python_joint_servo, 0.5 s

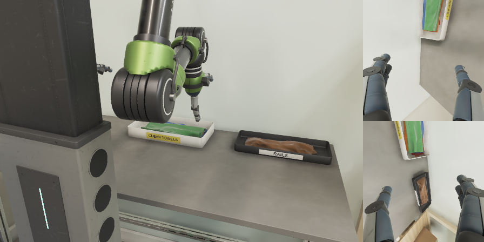R joints -6 -36 143 -1 -99 6, 346 -204 262, 74 0 -67, 67 0 74, 126, tips 0 -75 145, 12 74 146, -12 74 147. L joints -3 -36 143 -1 -99 3, 346 213 261, 74 0 -67, -67 0 -74, 126, tips 0 75 145, 12 -74 147, -12 -74 147. Torso joints 834. Base. Camera -588 -517 566, 86 36 -37, 38 -92 0
right.servo_j([-0.112, -0.632, 2.493, -0.015, -1.721, 0.108])
right.gripper.move(0.126)
right.move_thumb(0.000, -0.075, 0.145)
right.move_index(0.012, 0.074, 0.146)
right.move_middle(-0.012, 0.074, 0.147)
left.servo_j([-0.055, -0.633, 2.493, -0.009, -1.722, 0.053])
left.gripper.move(0.126)
left.move_thumb(0.000, 0.075, 0.145)
left.move_index(0.012, -0.074, 0.147)
left.move_middle(-0.012, -0.074, 0.147)
torso.move(0.834)
base.move(0.000, 0.000, 0.000)

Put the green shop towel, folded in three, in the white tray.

finish()
